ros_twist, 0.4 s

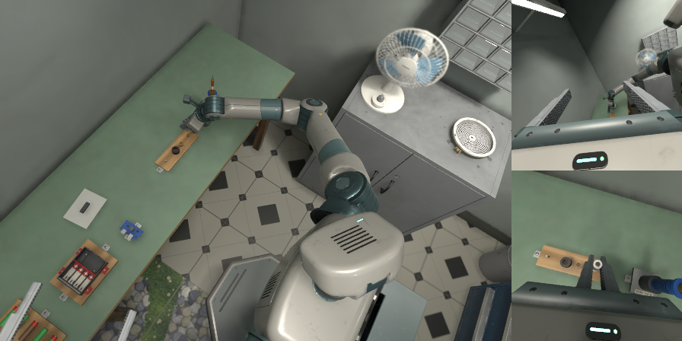R 715 -364 896, 52 6 -85, 12 -99 0, 15. L 383 259 1531, 30 -95 -7, -91 -26 -32, 128. Base. Camera 218 177 2094, 11 -40 -91, -84 -53 13

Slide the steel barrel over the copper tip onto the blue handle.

right_twist: {linear: {x: -0.001, y: -0.083, z: 0.264}, angular: {x: 0.00, y: 0.00, z: 0.00}}
right_gripper: {position: 0.000}
left_twist: {linear: {x: 0.000, y: 0.000, z: 0.000}, angular: {x: 0.00, y: 0.00, z: 0.00}}
left_gripper: {position: 0.128}
cmd_vel: {linear: {x: 0.000, y: 0.000}, angular: {z: 0.000}}
